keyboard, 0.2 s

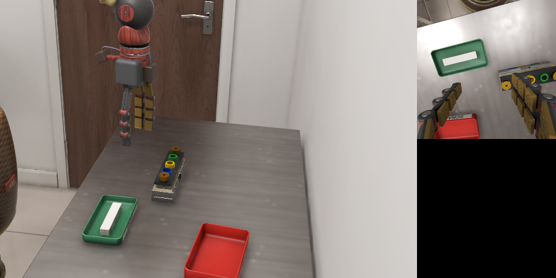R -140 538 1108, 0 100 -1, 31 1 95, 83. Camera 747, 2 45 90, 100 -5 0

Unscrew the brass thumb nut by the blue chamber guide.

> d9 f13 w5 e21 x35
